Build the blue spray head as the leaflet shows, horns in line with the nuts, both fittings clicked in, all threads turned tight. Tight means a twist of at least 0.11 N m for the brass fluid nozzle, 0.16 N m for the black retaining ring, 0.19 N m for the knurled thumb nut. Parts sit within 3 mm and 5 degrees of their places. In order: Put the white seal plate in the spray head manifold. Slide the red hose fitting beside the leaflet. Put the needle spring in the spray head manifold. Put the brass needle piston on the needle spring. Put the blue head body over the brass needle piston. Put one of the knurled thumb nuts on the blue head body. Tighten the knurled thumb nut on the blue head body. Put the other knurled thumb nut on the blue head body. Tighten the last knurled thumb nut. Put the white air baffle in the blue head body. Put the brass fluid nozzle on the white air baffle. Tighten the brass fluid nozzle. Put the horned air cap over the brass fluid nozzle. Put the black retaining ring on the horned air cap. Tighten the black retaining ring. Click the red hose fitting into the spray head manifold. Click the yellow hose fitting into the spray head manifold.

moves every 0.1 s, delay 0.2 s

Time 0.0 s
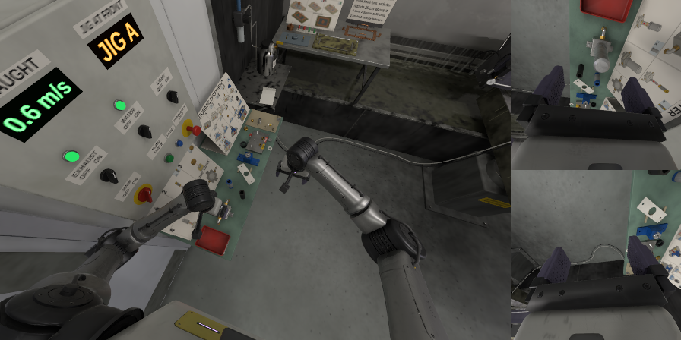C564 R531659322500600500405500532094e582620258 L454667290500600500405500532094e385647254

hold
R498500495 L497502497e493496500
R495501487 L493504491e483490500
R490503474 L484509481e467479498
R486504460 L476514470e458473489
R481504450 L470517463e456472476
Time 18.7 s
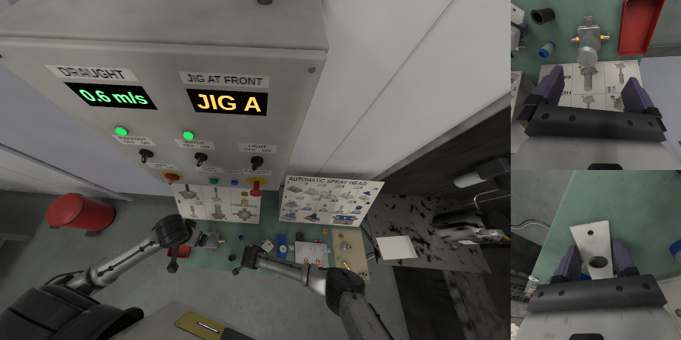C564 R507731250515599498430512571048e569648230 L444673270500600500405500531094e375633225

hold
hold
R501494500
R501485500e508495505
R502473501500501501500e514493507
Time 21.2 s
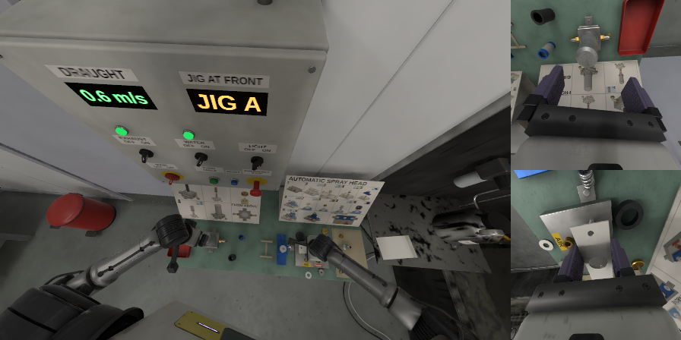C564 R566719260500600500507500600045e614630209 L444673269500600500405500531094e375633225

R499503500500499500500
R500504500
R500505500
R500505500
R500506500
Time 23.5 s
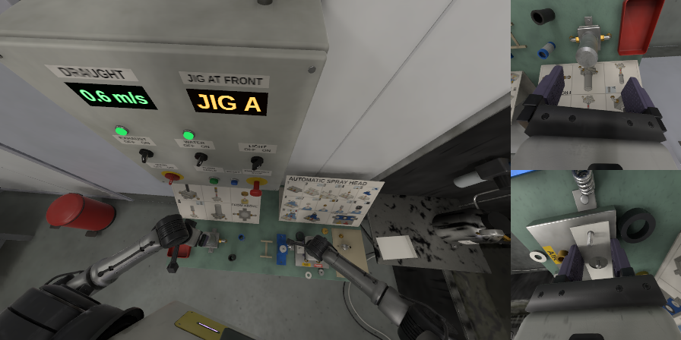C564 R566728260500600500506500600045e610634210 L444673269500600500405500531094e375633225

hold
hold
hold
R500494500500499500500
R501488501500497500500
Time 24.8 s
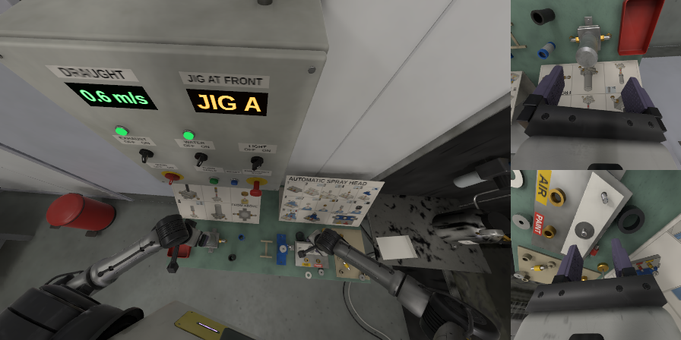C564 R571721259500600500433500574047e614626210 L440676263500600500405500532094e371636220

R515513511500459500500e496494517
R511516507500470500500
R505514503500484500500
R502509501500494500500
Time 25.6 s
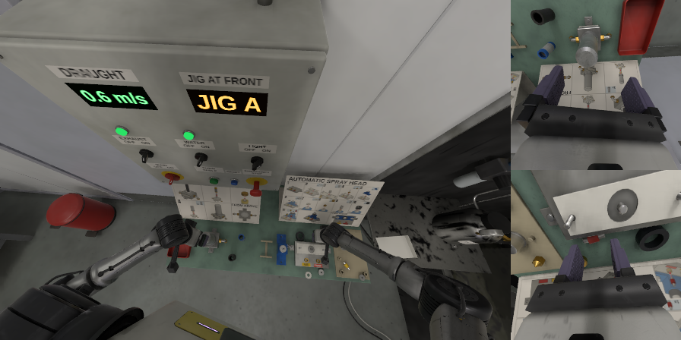C564 R579728265500600500400500508045e613622221 L440676263500600500405500532094e371636220

R500501500
R500504500
R501508499
R501512499
R500514499
R500512500
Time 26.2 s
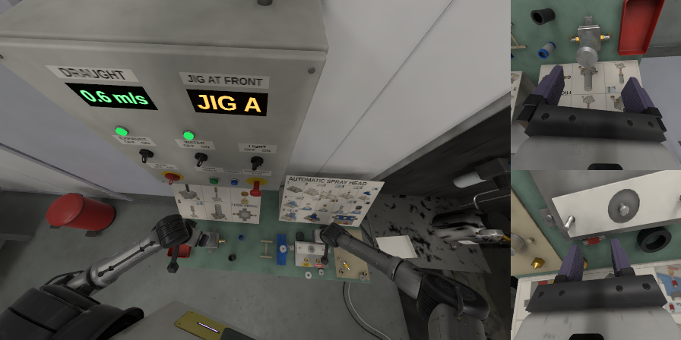C564 R579730265500600500400500508045e612623221 L440676263500600500405500532094e371636220

R500507501
hold
hold
R500500499500500499480
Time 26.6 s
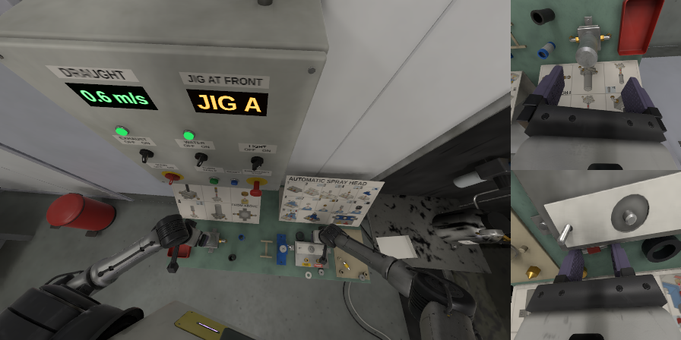C564 R579735265500600500400500508045e609626221 L440676263500600500405500532094e371636220

hold
hold
hold
hold
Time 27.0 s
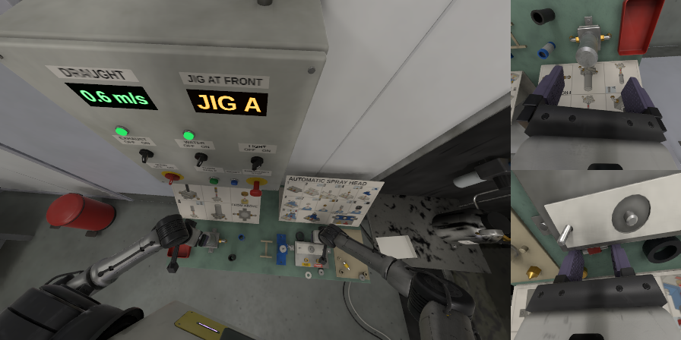C564 R579735265501600500400501508045e609626221 L440676263500600500405500532094e371636220

hold
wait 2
R500499501
R499497503
R497495508
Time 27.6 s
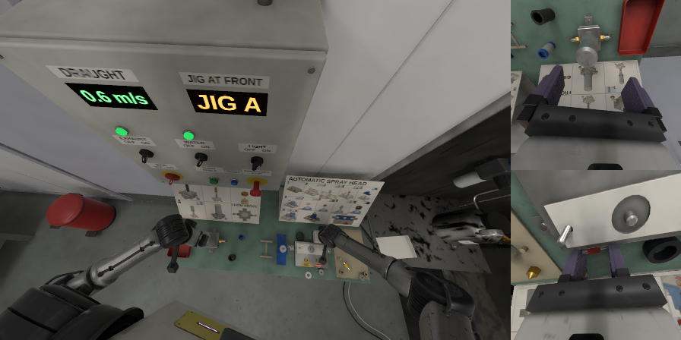C564 R579735265501600500400501508036e609626221 L440676263500600500405500532094e371636220

R495494513
R491495518
R489497522
R489500522
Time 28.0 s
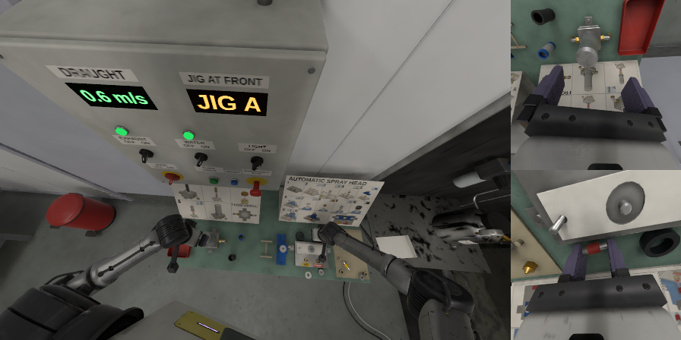C564 R578733268500600500400500508036e609626223 L440676263500600500405500532094e371636220

R491502520
R494504513e489503512
R497505507e492502509
R499505503
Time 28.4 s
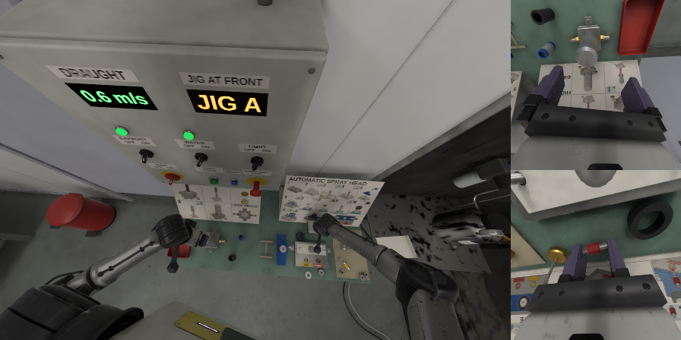C564 R574733277500600500400500508036e603627229 L440676263500600500405500532094e371636220

R500503501
hold
hold
R500500500500500500510
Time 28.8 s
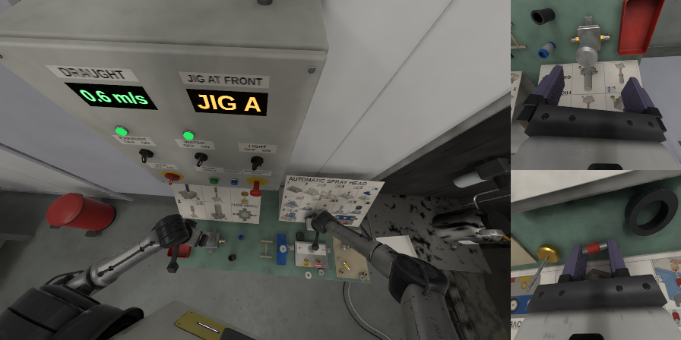C564 R573734279501600500400501508036e601628231 L440675263500600500405500532094e371636220

hold
hold
hold
hold
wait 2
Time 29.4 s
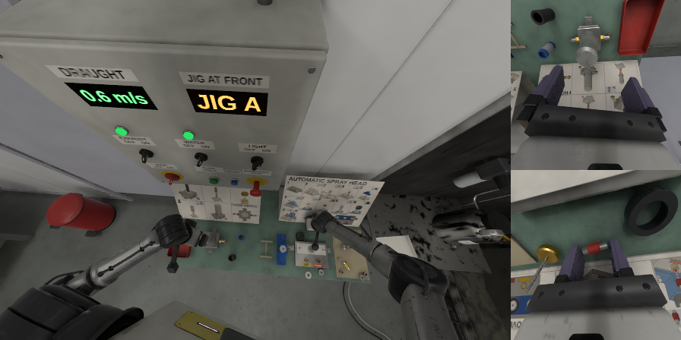C564 R573734279501600500400501508047e601628231 L440676263500600500405500532094e371636220

hold
R500494500
R499487499500499500500
R496479497500493500500
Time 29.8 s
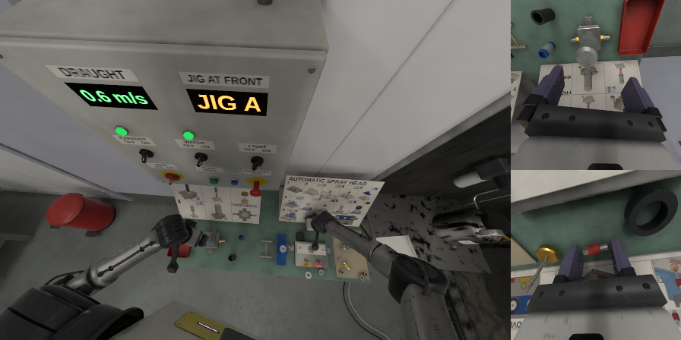C564 R573734279501600500400501508046e601628231 L440676263500600500405500532094e371636220

R492475493500486500500
R483477487500474501500
R476482481499462501480e509486505
R470486477499454500500e504488510
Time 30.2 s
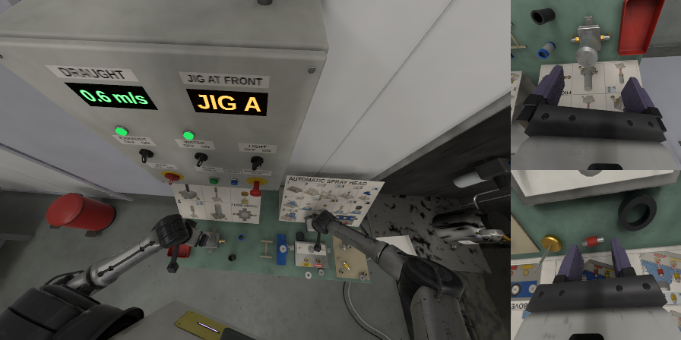C564 R571727277501600501400501498046e606623230 L440676263500600500405500532094e371636220

R468488476500452500500e500489512
R467489475500451500500e497491514
R468489475500452500500e494491517
R469492477499454500500
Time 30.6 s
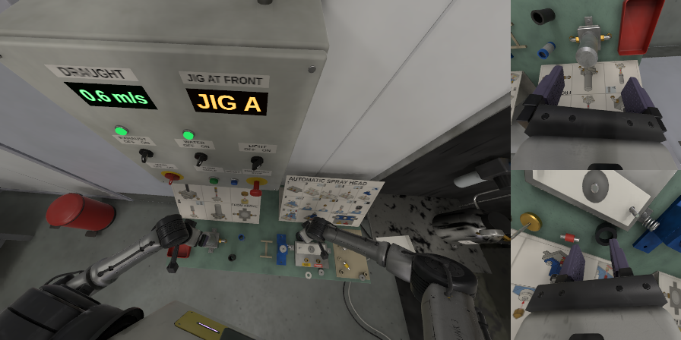C564 R564717275500600500420500440038e613616240 L444673270500600500405500531094e375633225

R473495479499458500500e490499513
R479501485500468500500e491507503
R487507489500480500500e492509499
R494509495500491500500
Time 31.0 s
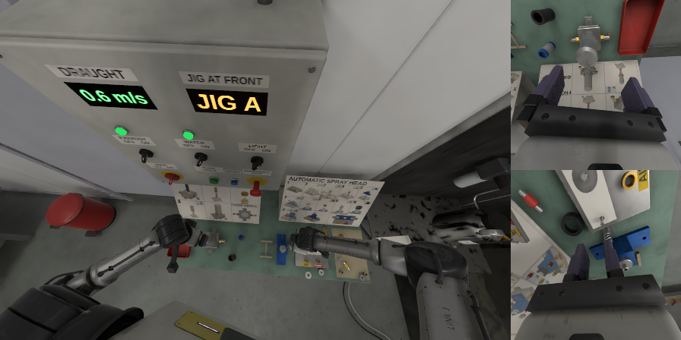C564 R551714266500600500475500403026e609613247 L444673270500600500405500531094e375633225

R499507499
hold
R500501500
hold
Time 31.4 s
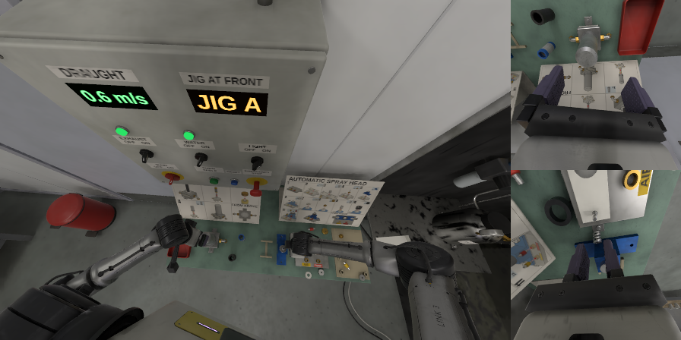C564 R544719256500600500493500400026e602619239 L440676263500600500405500532094e371636220

hold
R500503500
R500506500
R500512500
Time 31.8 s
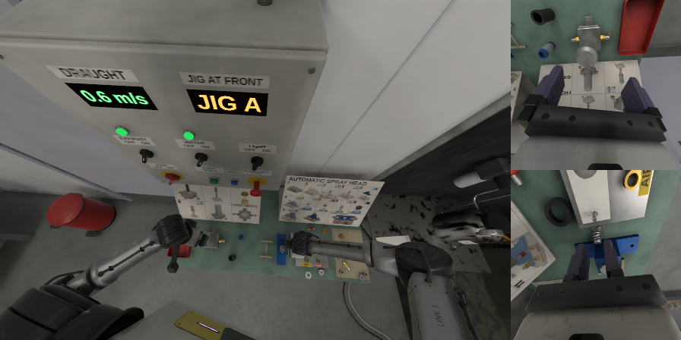C564 R544720256500600500492500400026e602619239 L440676263500600500405500532094e371636220

R500516500
R499517499
R499515499
R500512500
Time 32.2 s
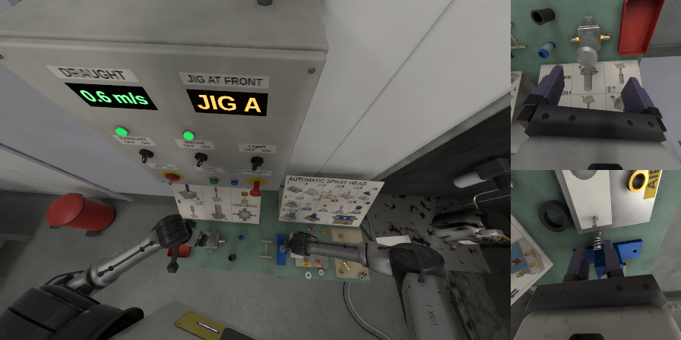C564 R544725256500600500492500400026e600622239 L440676263500600500405500532094e371636220

R499510500
R499507500
R500506500
R501504500
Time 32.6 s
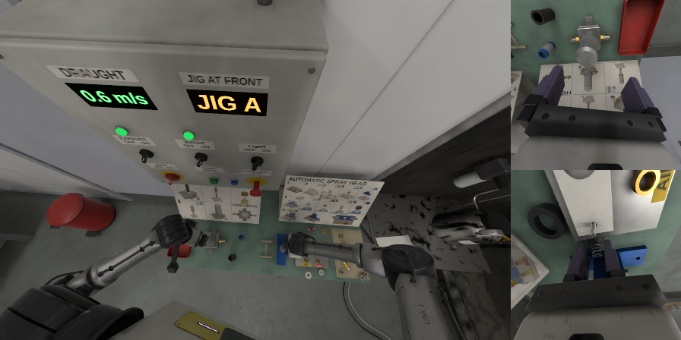C564 R543730256500600500492500400026e597625238 L440676263500600500405500532094e371636220

R500503500
R500502500
hold
hold
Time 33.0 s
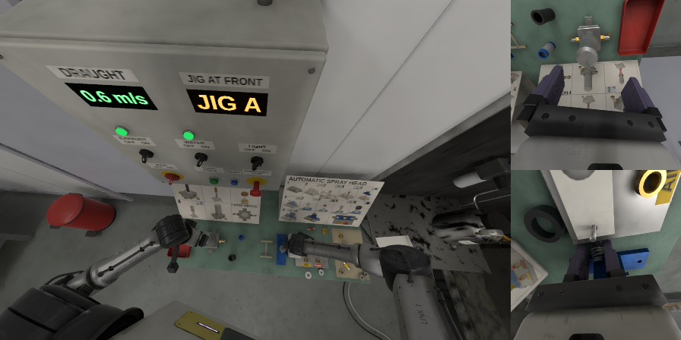C564 R543732256500600500492500400026e596626238 L440676263500600500405500532094e371636220

R500500500500500500484
hold
hold
hold
hold
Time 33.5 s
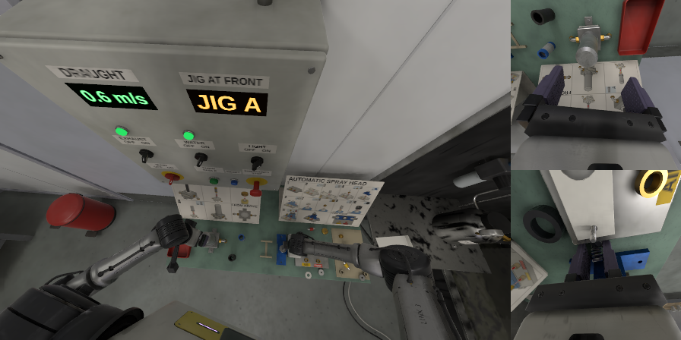C564 R543732256500600500492500400019e596626238 L440676263500600500405500532094e371636220

hold
R500500500500500500494
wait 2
R500497500
R500494500
R501490500
R502486499499501501500
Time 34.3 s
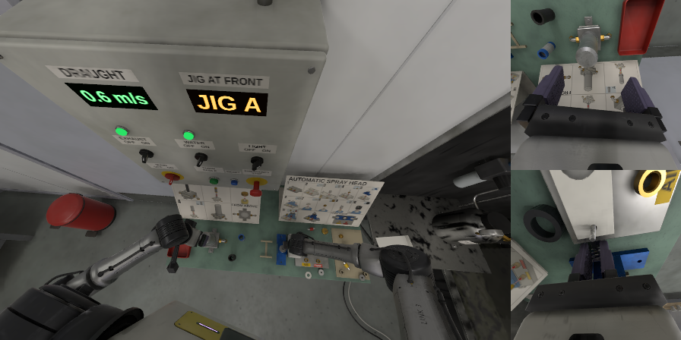C564 R543731256500600500492500400016e597626238 L440676263500600500405500532094e371636220

R503482497500507503500
R503480493501515506500
R503484486503526511500e528498468
R503489481505536515500e530505451
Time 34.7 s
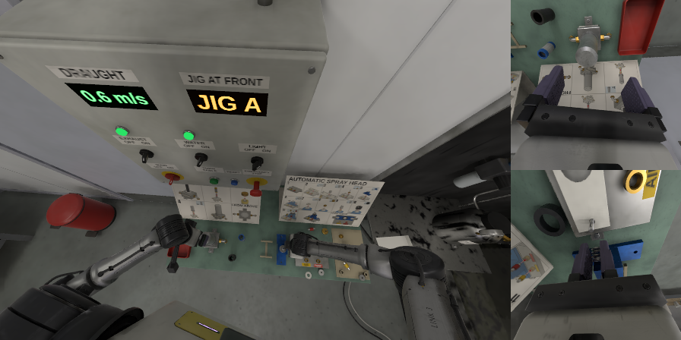C564 R544725255497600500485500401016e601623237 L440676263500600500405500532094e371636220

R503495479508543516500e526513434
R504499480511546516500e517519422
R505502480514545514500e507522418
R507504481516544511500e496522418
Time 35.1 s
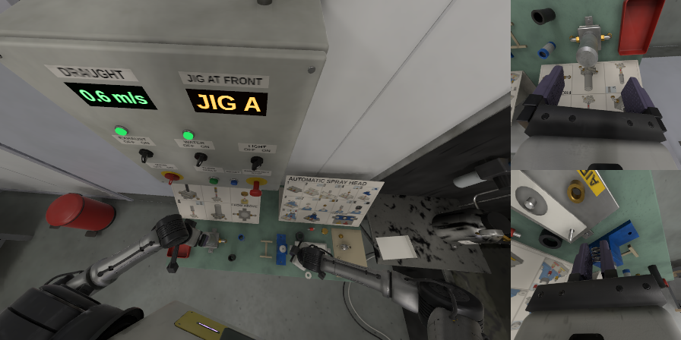C564 R549718255481597515437500422016e616622225 L444673270500600500405500531094e375633225

R508505482517543508500
R510505482517542505500
R509507484515535502500
R507508488512526500500e474514462
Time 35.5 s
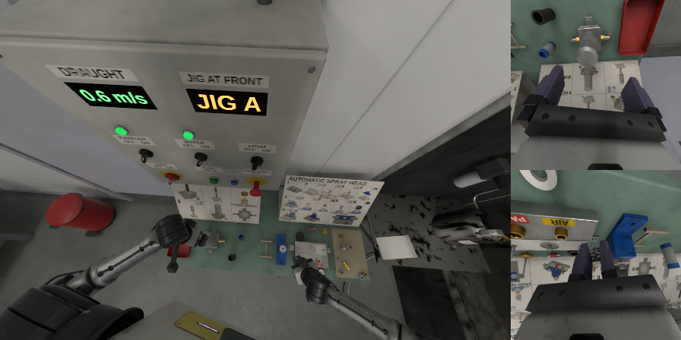C564 R552719247487587547403499474016e616631193 L444673270500600500405500531094e375633225

R504508494507516500500e483510481
R501506498503507500500
R501504499
hold
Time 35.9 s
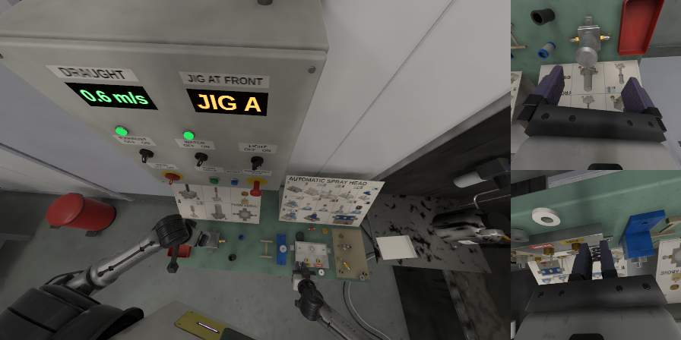C564 R551725236504579561400499507016e602639168 L440676263500600500405500532094e371636220

hold
hold
R499502500
R500504499
R500505499
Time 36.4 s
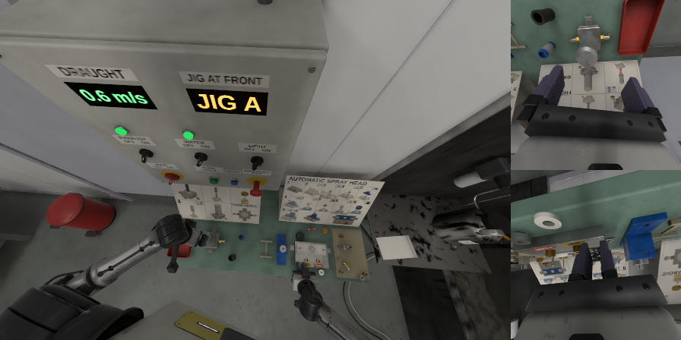C564 R555723243504579561400500507016e605637174 L444673270500600500405500531094e375633225

R501505499
R500505500
R500505500
R500504500
